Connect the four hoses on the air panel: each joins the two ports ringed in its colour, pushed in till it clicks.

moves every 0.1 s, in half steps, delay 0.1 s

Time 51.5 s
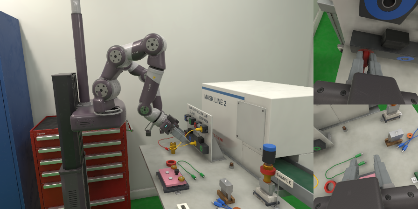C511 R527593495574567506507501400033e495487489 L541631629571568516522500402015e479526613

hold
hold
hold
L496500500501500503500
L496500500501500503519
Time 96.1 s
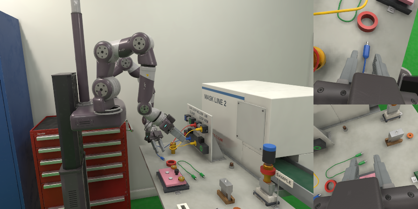C511 R526592496574567506508500400033e482485493 L500641572534570438412500453034e478531609

L506528475
L503520485
L503512492
L500508496500500500467
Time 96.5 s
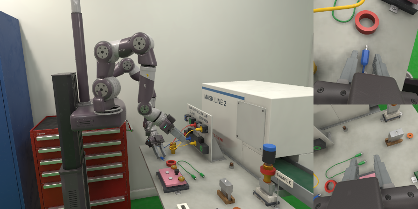C511 R526592496574567506508500400033e482485493 L502647568534570438412500452034e479537604

hold
hold
hold
L499496502500498500500
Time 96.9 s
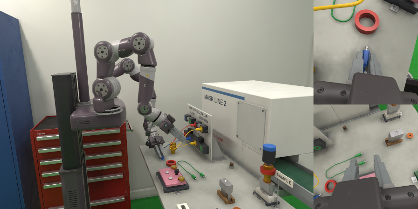C511 R526592496574567506508500400033e482485493 L502648568534570438412500452015e479538603

L498480506500492500500
L498462511500486500500
L497440519500476500500
L498424532500468500500
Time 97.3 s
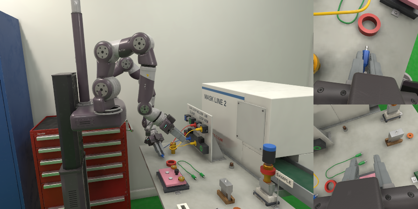C511 R526592496574567506508500400033e482485493 L502642569538571441416500446015e478534603

L503414547500458500500
L509410560500452500500
L516414572498448499500
L523422579498448499500
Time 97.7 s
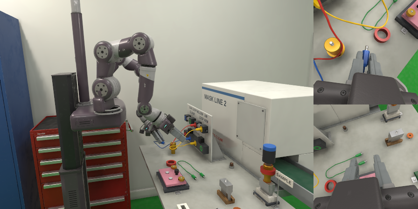C511 R526592496574567506508500400033e482485493 L503624580555571455437500422015e473517605

L531434589500448500500
L538442593500448500500
L544450597501448498500
L549458598503450499500
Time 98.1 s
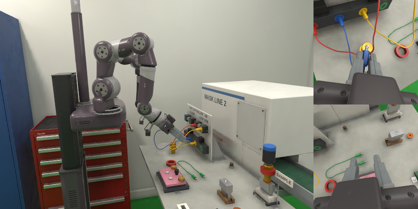C511 R526592496574567506508500400033e482485493 L510611598567570478470499405015e467503609

L554462597502452501500
L559466593500452500500
L561472582500456500500
L560480565500462500500
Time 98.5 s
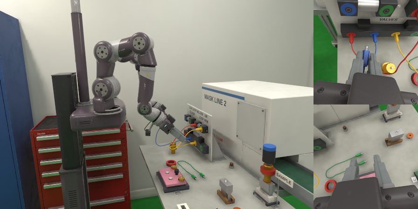C511 R526592496574567506508500400033e482485493 L521604618571571502503499400015e465496611

L551486542503472499500
L537492524503482499500
L522494510500490500500
hold
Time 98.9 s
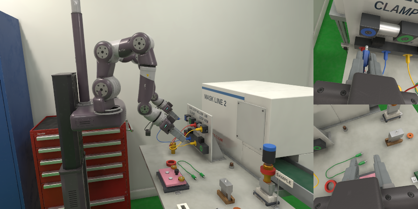C511 R526592496574567506508500400033e482485493 L531602626569571515521500402015e468496610

hold
hold
L505500503502500497500
L516500505
L523500505500500496500
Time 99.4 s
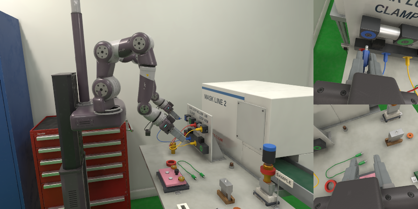C511 R526592496574567506508500400033e482485493 L532602627570570515522500402015e468497610

L526500507500502496500
L523500505
L518498505
L517496504
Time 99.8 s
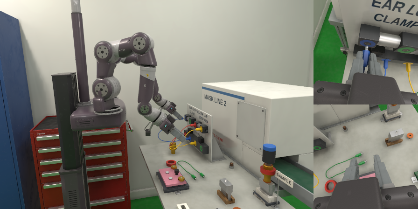C511 R526592496574567506508500400033e482485493 L537602628571569515521500402015e471499611

L517498504
L523496505500500496500
L529494507502500494500
L529494507503500492500
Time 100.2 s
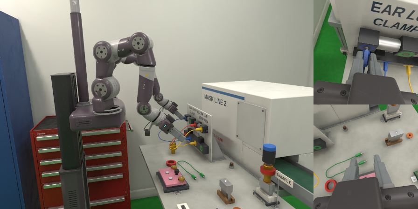C511 R526592496574567506508500400033e482485493 L540602629571569515521500402015e472500611

L535494508
L537490509501500491500
R506502502 L537486509
L535488508
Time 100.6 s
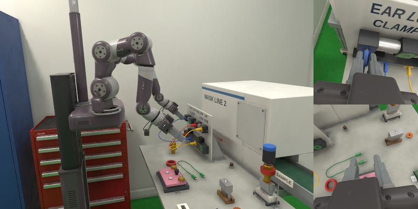C511 R525592496575566506508500400033e482485493 L540602629571569515521500402015e472501611

L532492509
L512498503502500494500
L502498501501500498500
L498500499
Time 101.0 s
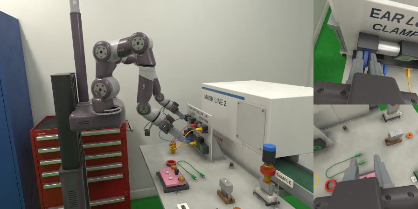C511 R525592496574567506508500400033e482485493 L541602629572568515521500402015e472500611

L496500500500500500500
hold
L496500500499500502500
hold
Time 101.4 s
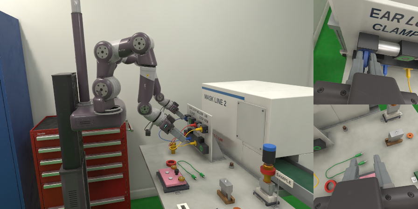C511 R526592496574567506508500400033e482485493 L541602629572568516521500402015e472500611

hold
R507512504500508500509
R517528511500518500500 L496500500500500500519
R526544519499528502500
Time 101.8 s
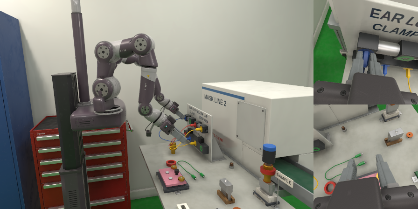C511 R528594496574567503504500400042e483486494 L541602629572568515521500402015e472500611

R531558525499536502500 L493500500
R540570530497544501500 L482490498
R544576535497548501500 L467480496
R544578538499548502500 L447472497500498500500
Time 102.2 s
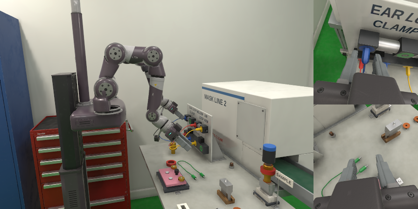C511 R536608502572567482476500403042e491498510 L539601629572568516521500402034e471499611

R542578539501546503500 L428470501500496500500
R543576540502544501500 L411472512500494500500
R543576540500544500500 L402480520501494498500
R536574533499542502500 L399486528501492498500
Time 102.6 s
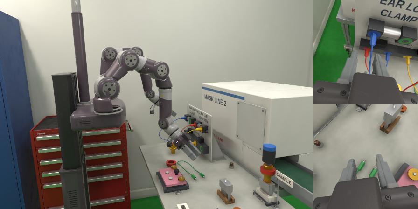C511 R545622509563568463449500414042e498515528 L526596629571568517524500403034e463491611

R529568526501536503500 L401490532501490498500
R518556516503528502500e513542518 L408492529501488498500e451490516
R507540507503520499500 L418492521501488498500e463490517
R500522500501512498500 L436492514e479490518
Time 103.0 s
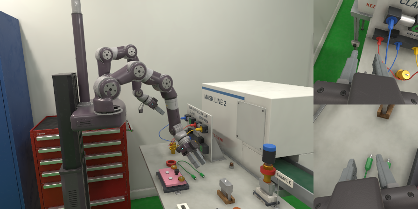C511 R551638515549569447427499432042e503531536 L504594636571567523531500405034e453488615

L454492509503494499500e488492516
L475498505
L490498501500498500500
hold
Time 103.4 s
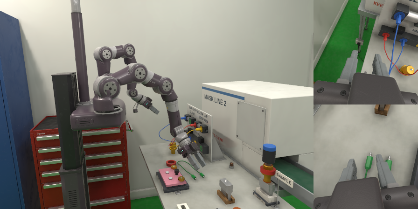C511 R551640515547569445424500435042e503535537 L496593638570566526535500406034e449486618

hold
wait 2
R499498497
R502498497
hold
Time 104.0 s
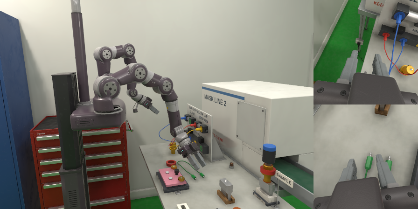C511 R551640515548569445425500434042e503534537 L495593638570567526535500406034e449486618

hold
hold
R499508494500500500497
R501518491500498500500
R502526489 L499498497
